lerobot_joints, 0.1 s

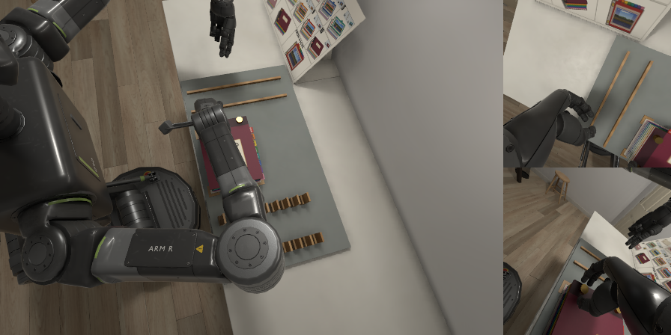R joints 115 29 -113 119 88 -35 16, 382 21 884, 0 -1 -100, 25 97 -1, 28, tips 15 25 125, 24 68 126, 7 68 125, -10 40 66, -21 39 60. L joints 94 42 -74 79 96 -103 91, 519 201 947, -44 -59 -67, -42 -53 74, 15, tips 15 -32 125, 24 -62 126, 6 -62 126, -10 -41 66, -21 -40 59. Torso joints 216. Base. Camera 292 -346 1592, 22 25 -94, 90 -42 9
{"right_j1.pos": 115.5, "right_j2.pos": 29.2, "right_j3.pos": -112.9, "right_j4.pos": 119.2, "right_j5.pos": 87.9, "right_j6.pos": -34.9, "right_j7.pos": 16.2, "right_grip.pos": 29, "right_thumb_x.pos": 14.8, "right_thumb_y.pos": 25.4, "right_thumb_z.pos": 124.9, "right_index_x.pos": 24.1, "right_index_y.pos": 67.6, "right_index_z.pos": 125.8, "right_middle_x.pos": 6.5, "right_middle_y.pos": 68.3, "right_middle_z.pos": 125.3, "right_ring_x.pos": -10.1, "right_ring_y.pos": 40.3, "right_ring_z.pos": 65.9, "right_little_x.pos": -21.5, "right_little_y.pos": 38.9, "right_little_z.pos": 59.5, "left_j1.pos": 94.3, "left_j2.pos": 42.0, "left_j3.pos": -73.9, "left_j4.pos": 79.4, "left_j5.pos": 96.3, "left_j6.pos": -103.0, "left_j7.pos": 91.3, "left_grip.pos": 16, "left_thumb_x.pos": 14.7, "left_thumb_y.pos": -32.0, "left_thumb_z.pos": 124.8, "left_index_x.pos": 23.9, "left_index_y.pos": -62.1, "left_index_z.pos": 125.6, "left_middle_x.pos": 6.4, "left_middle_y.pos": -61.7, "left_middle_z.pos": 125.8, "left_ring_x.pos": -9.9, "left_ring_y.pos": -40.6, "left_ring_z.pos": 65.6, "left_little_x.pos": -21.0, "left_little_y.pos": -39.5, "left_little_z.pos": 59.1, "t1.pos": 216.4, "forward.pos": 0.0, "left.pos": 0.0, "turn_left.pos": 0.0}

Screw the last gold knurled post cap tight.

{"right_j1.pos": 108.8, "right_j2.pos": 30.2, "right_j3.pos": -105.3, "right_j4.pos": 113.1, "right_j5.pos": 105.2, "right_j6.pos": -41.7, "right_j7.pos": -15.7, "right_grip.pos": 29, "right_thumb_x.pos": 15.0, "right_thumb_y.pos": 24.8, "right_thumb_z.pos": 124.9, "right_index_x.pos": 24.1, "right_index_y.pos": 67.6, "right_index_z.pos": 125.7, "right_middle_x.pos": 6.5, "right_middle_y.pos": 68.1, "right_middle_z.pos": 125.3, "right_ring_x.pos": -10.1, "right_ring_y.pos": 40.3, "right_ring_z.pos": 65.8, "right_little_x.pos": -20.8, "right_little_y.pos": 39.0, "right_little_z.pos": 59.1, "left_j1.pos": 94.6, "left_j2.pos": 42.0, "left_j3.pos": -73.8, "left_j4.pos": 79.4, "left_j5.pos": 96.5, "left_j6.pos": -103.3, "left_j7.pos": 91.4, "left_grip.pos": 15, "left_thumb_x.pos": 14.7, "left_thumb_y.pos": -32.1, "left_thumb_z.pos": 124.8, "left_index_x.pos": 23.8, "left_index_y.pos": -61.4, "left_index_z.pos": 126.0, "left_middle_x.pos": 6.4, "left_middle_y.pos": -61.5, "left_middle_z.pos": 125.6, "left_ring_x.pos": -9.9, "left_ring_y.pos": -40.6, "left_ring_z.pos": 65.1, "left_little_x.pos": -21.5, "left_little_y.pos": -39.5, "left_little_z.pos": 58.5, "t1.pos": 214.5, "forward.pos": 0.0, "left.pos": -0.1, "turn_left.pos": 0.0}
